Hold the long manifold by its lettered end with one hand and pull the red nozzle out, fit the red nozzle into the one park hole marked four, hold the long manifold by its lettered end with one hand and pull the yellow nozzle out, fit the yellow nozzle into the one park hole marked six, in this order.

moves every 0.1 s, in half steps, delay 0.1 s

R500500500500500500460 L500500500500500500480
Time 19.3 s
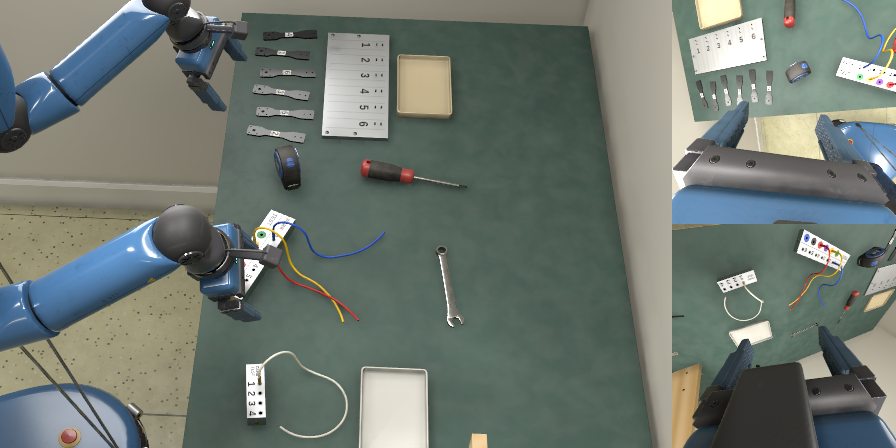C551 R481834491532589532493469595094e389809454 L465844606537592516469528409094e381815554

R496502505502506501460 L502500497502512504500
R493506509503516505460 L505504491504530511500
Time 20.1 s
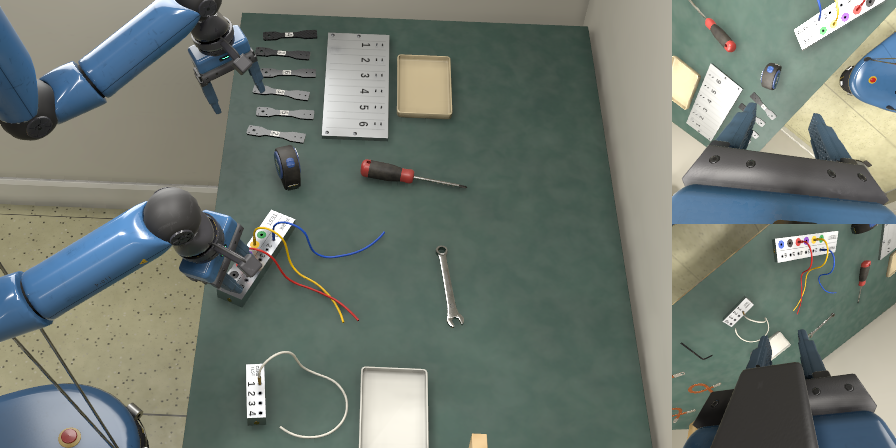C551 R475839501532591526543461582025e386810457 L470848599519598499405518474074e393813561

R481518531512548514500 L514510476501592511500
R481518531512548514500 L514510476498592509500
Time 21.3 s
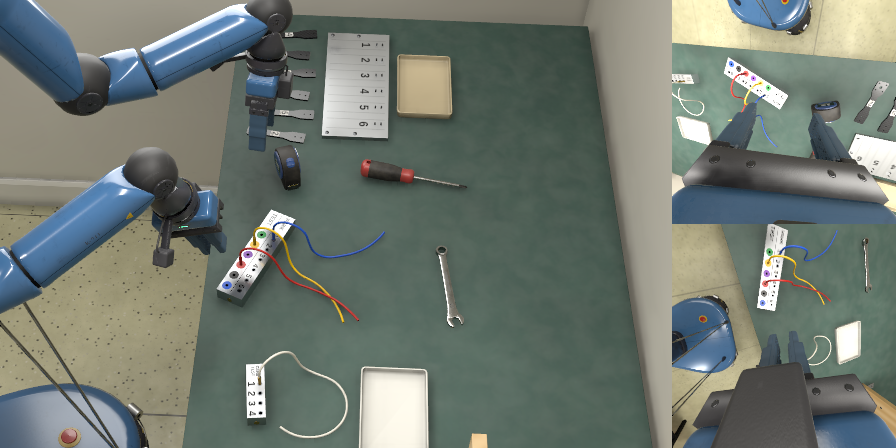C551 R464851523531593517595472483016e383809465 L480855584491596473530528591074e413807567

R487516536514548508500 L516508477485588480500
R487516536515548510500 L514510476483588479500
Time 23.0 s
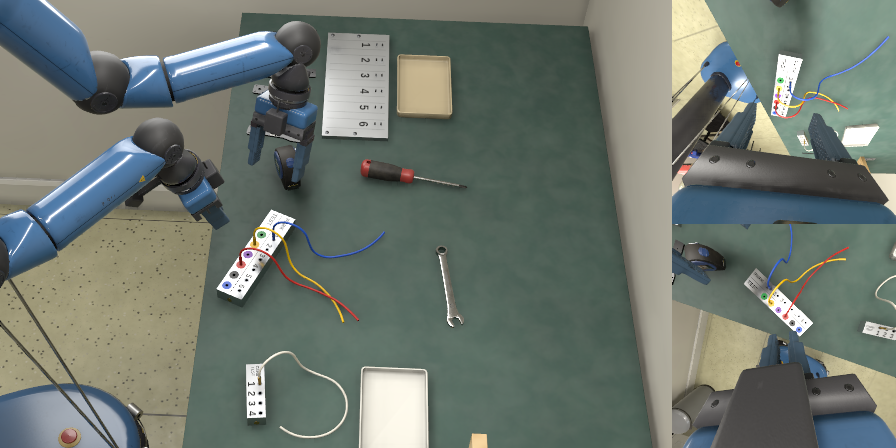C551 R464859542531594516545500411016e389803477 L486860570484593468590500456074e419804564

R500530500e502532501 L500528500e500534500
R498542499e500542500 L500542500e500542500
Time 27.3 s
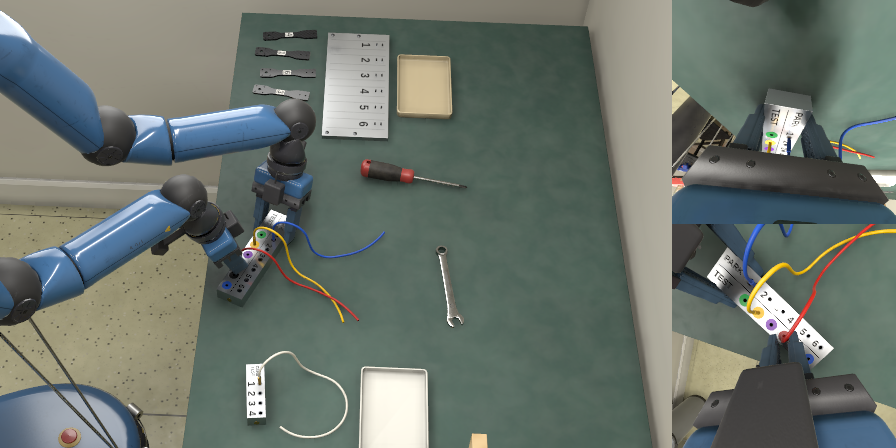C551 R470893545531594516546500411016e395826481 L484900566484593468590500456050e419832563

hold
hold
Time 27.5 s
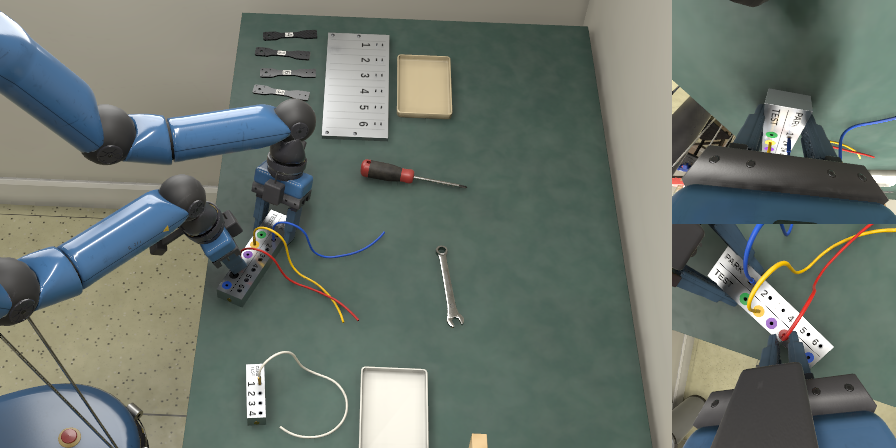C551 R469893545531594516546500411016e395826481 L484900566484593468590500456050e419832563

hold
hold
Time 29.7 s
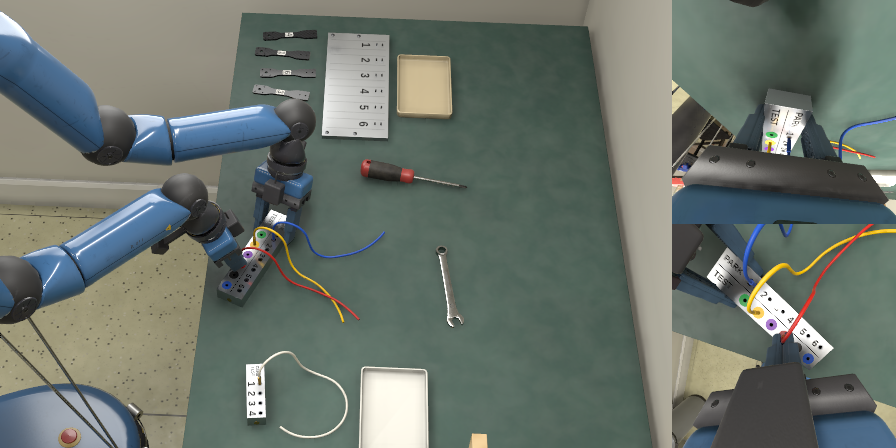C551 R470892545531594515545500411004e395826482 L484900566484593468590500456050e419832563

R502490501
R503492500
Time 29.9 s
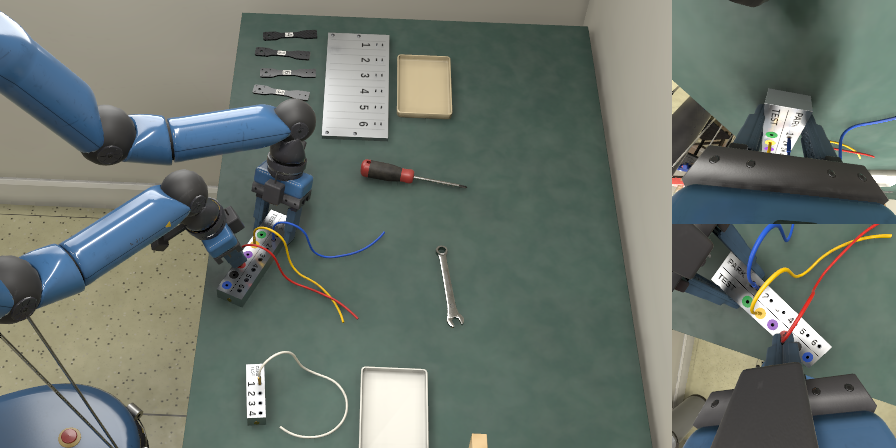C551 R470891545531594516545500411004e395826482 L484900566484593468590500456050e419832563

R503488500
R503484500500502500500
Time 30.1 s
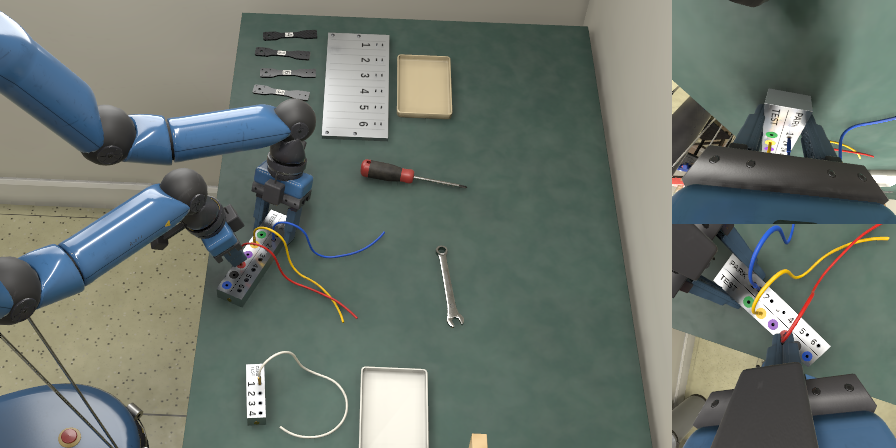C551 R470889545531594516545500411004e395826481 L484900566484593468590500456050e419832563

R504486498497512500500
R510488497494522501500
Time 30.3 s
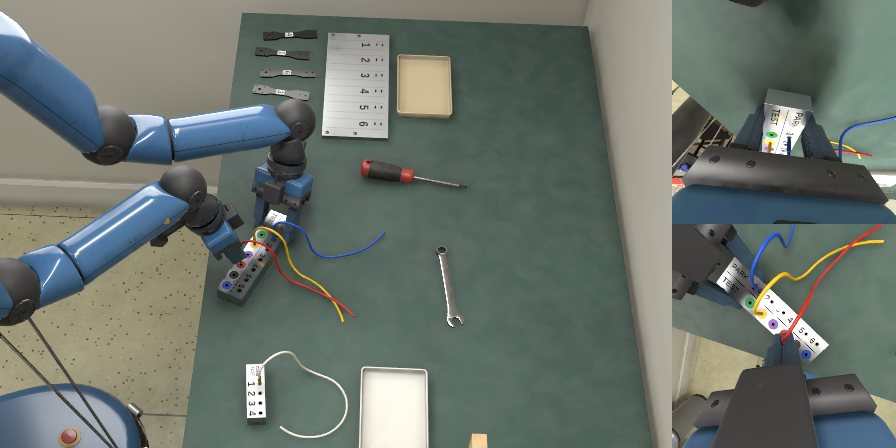C551 R470887545532594514542499409004e395826482 L484900566484593468590500456050e419832563

R518490494494530501500
R522494492496534499500
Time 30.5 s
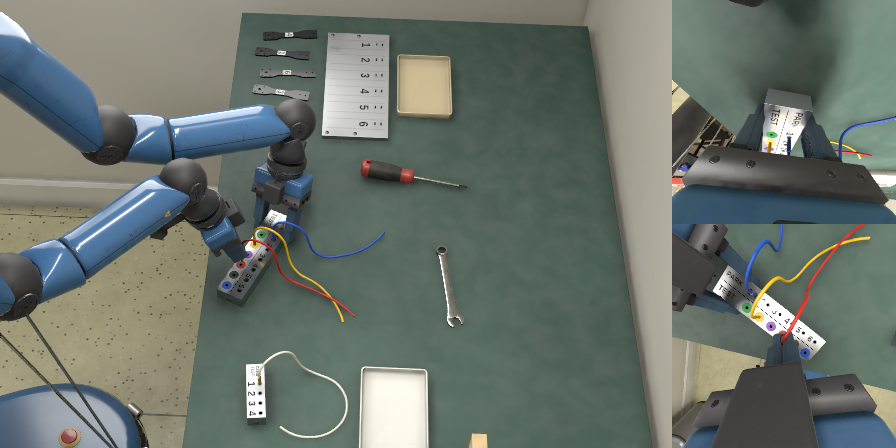C551 R472886544533594508531498405004e396824484 L484900566484593468590500456050e419832563

R521502493500532500500
R517508495503526500500
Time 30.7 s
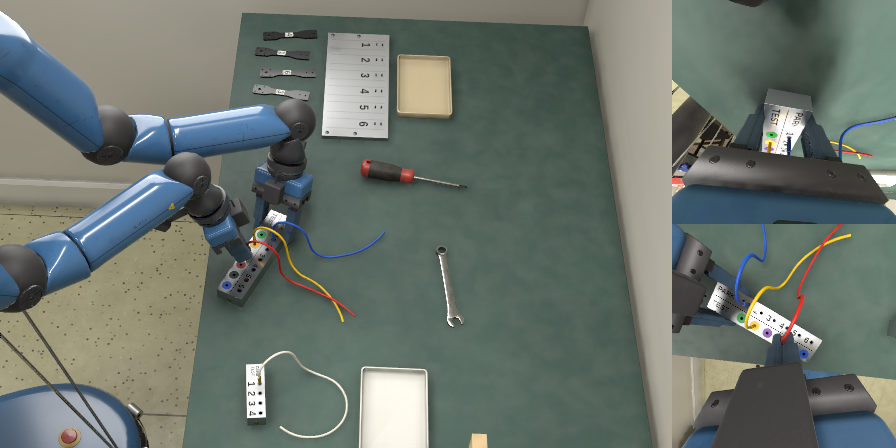C551 R474886543534594504519497402004e398822486 L484900566484593468590500456050e419832563

R512510497503518500500
R506510499504512501500
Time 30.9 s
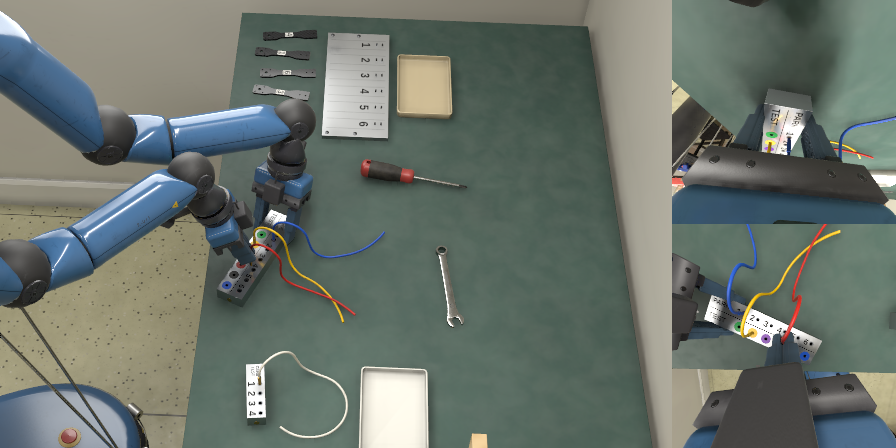C551 R475887543534594502512498401004e399821486 L484900566484593468590500456050e419832563

R504506501503506500500
hold
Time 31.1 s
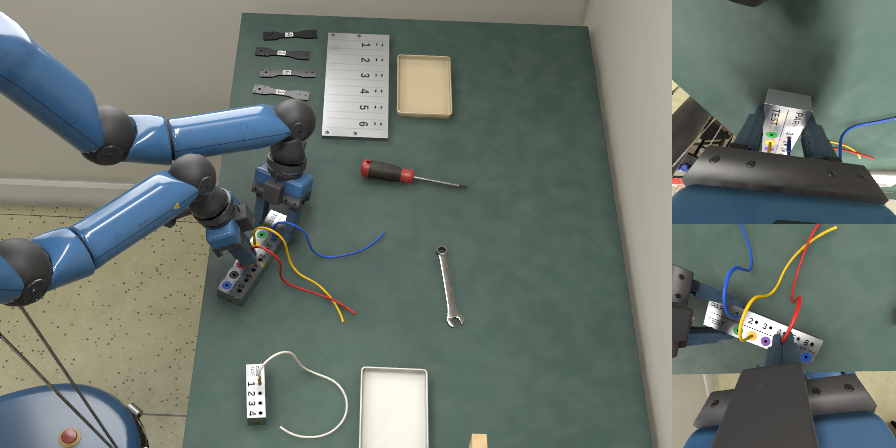C551 R475887543535594503509500400004e399821486 L484900566484593468590500456050e419832563

hold
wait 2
R502506501501500498500
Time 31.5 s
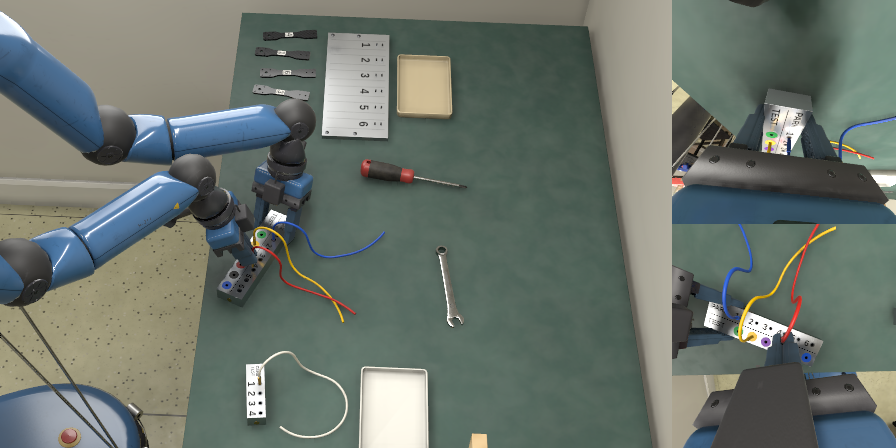C551 R475887543535594503509500400004e399821486 L484900566484593468590500456050e419832563

R502510501501500496500
R502510501
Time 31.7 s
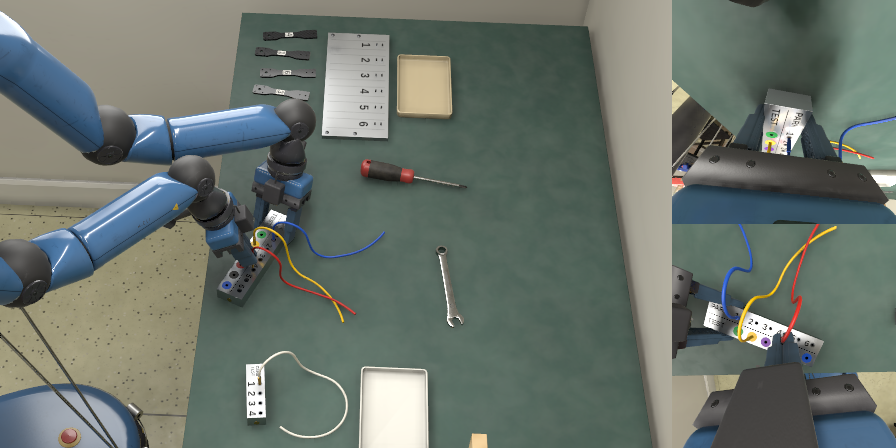C551 R475888543536593503509500400004e398822486 L484900566484593468590500456050e419832563

R502508501
R503508502
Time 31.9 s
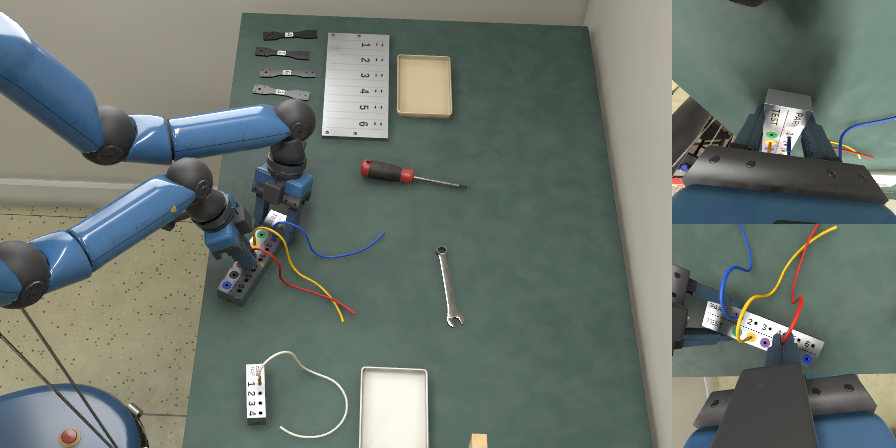C551 R475889543537593503509500400004e398822486 L484900566484593468590500456050e419832563

R503508502
R502508501
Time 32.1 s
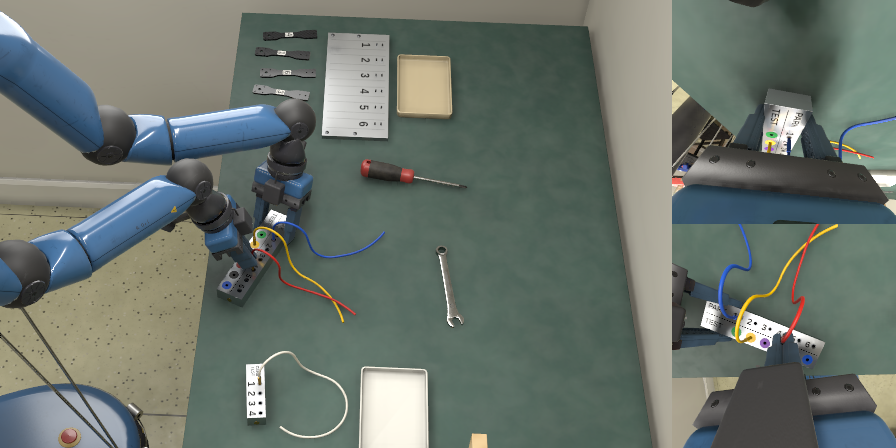C551 R475890543537593503509500400004e398822486 L484900566484593468590500456050e419832563

R502508501
hold
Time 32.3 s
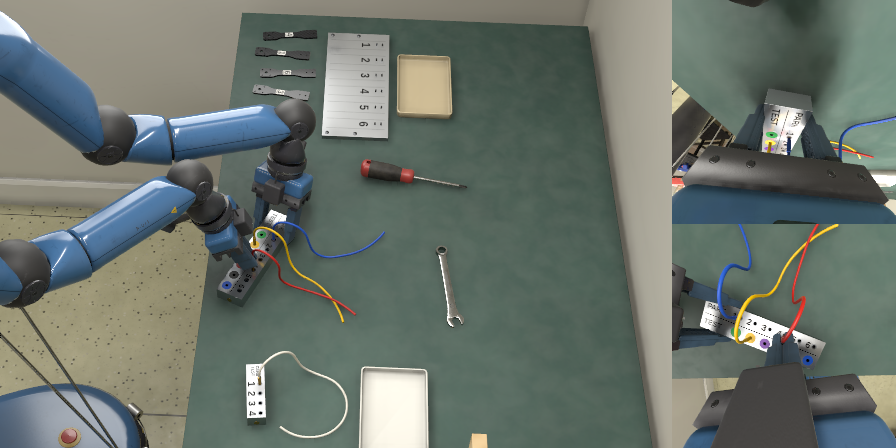C551 R475890543537593503509500400004e398822486 L484900566484593468590500456050e419832563

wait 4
R500502500
hold
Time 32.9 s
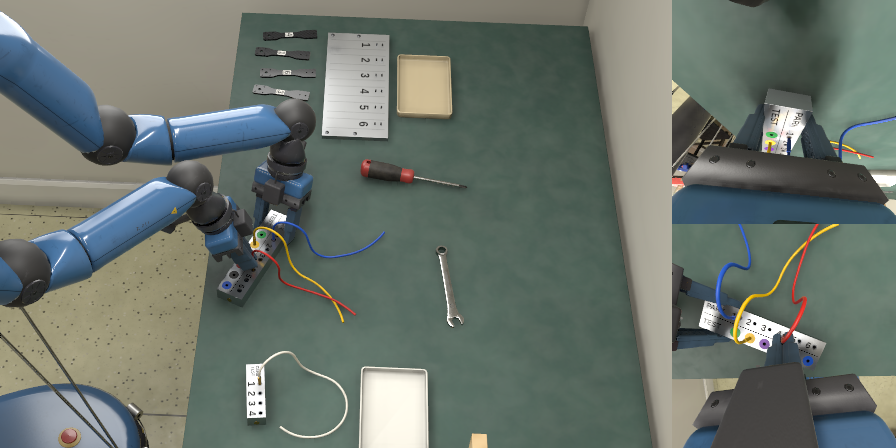C551 R475891543537593503509500400004e398822486 L484900566484593468590500456050e419832563

hold
R502508501
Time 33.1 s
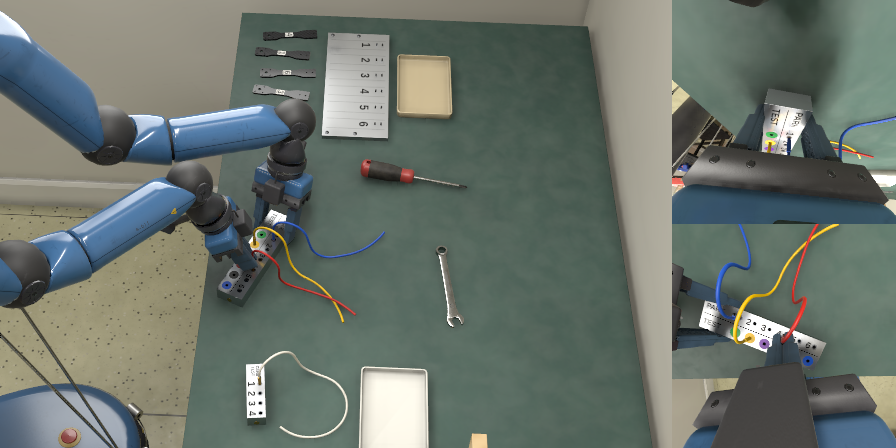C551 R475891543537593503509500400004e398822486 L484900566484593468590500456050e419832563

R502514501
R502514501
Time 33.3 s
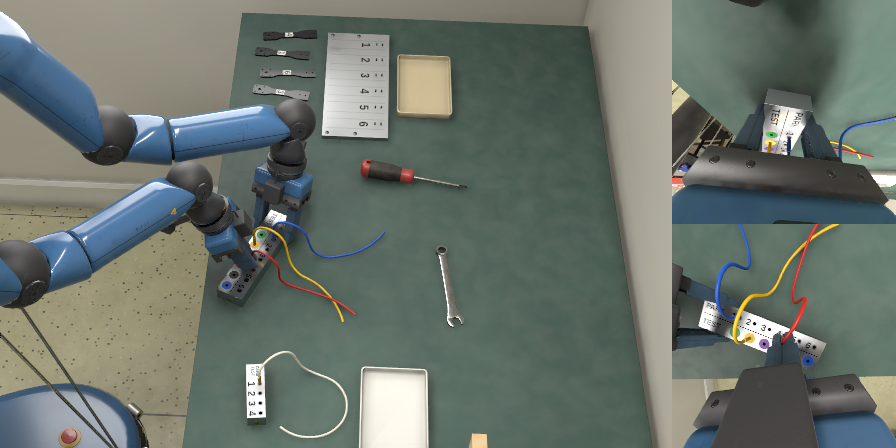C551 R475891543537593503509500400004e398821486 L484900566484593468590500456050e419832563

R502512501
R500512500
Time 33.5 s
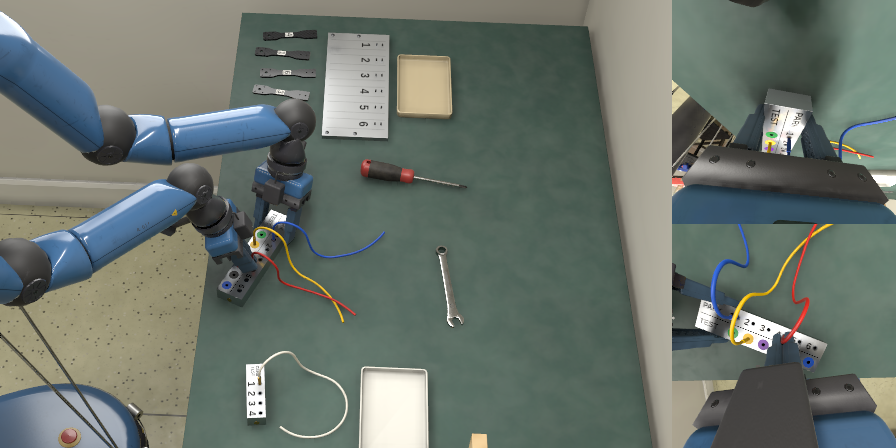C551 R475893543537593503509500400004e399821486 L484900566484593468590500456050e419832563

R498514499499500502500
R497518498
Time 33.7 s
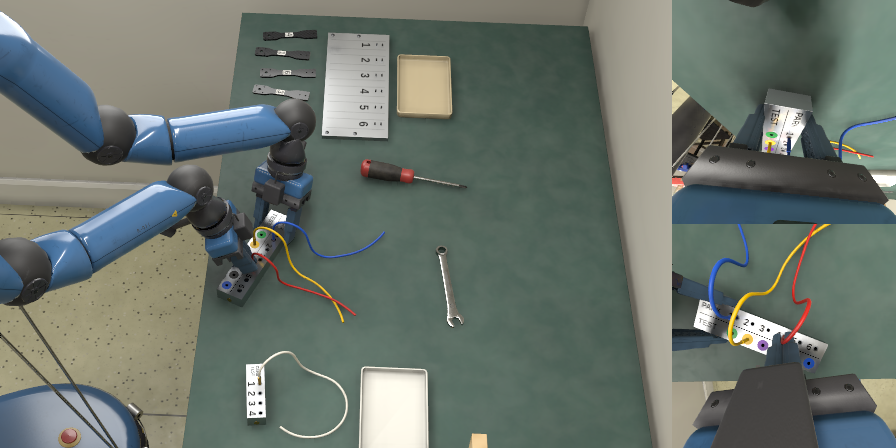C551 R475893543537593503509500400004e399821487 L484900566484593468590500456050e419832563

R498522496
R497524495
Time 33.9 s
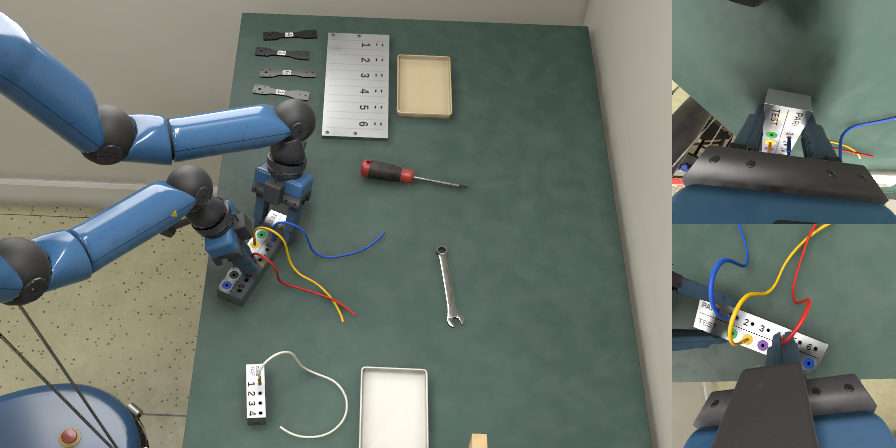C551 R475893543538593503509500400004e398821486 L484900566484593468590500456050e419832563

hold
hold
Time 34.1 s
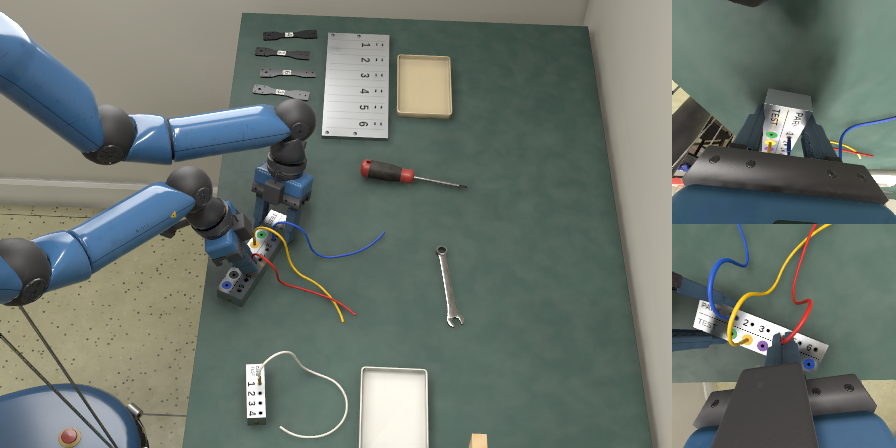C551 R475893543538592503509500400004e398821486 L484900566484593468590500456050e419832563

R498512499
R500504500
R502500501
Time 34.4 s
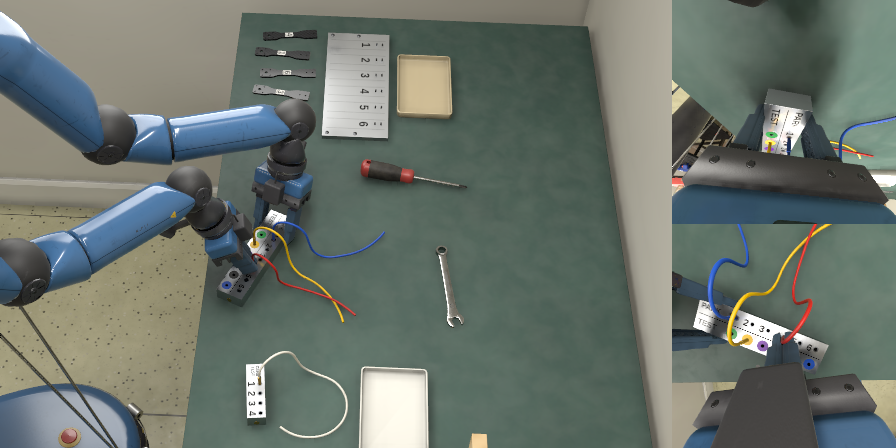C551 R475893543538593503509500400004e399821486 L484900566484593468590500456050e419832563

R502498501
R502498501500500500500
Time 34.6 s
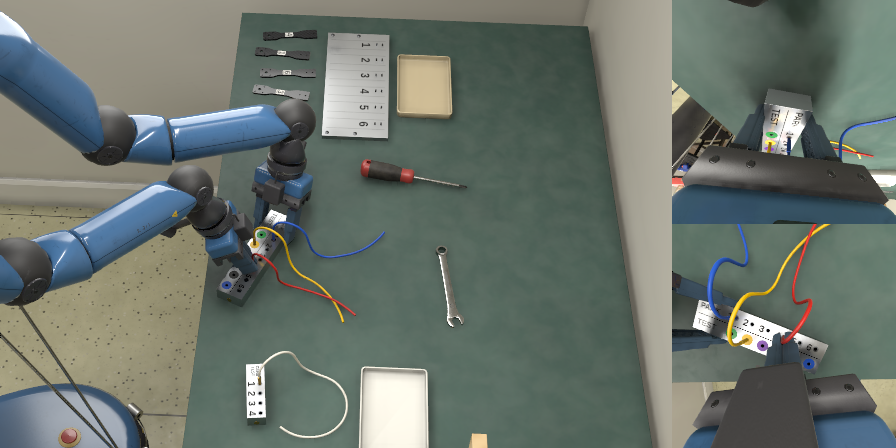C551 R475893543537593503509500400004e399821487 L484900566484593468590500456050e419832563

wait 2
R502500501
R502502501
hold
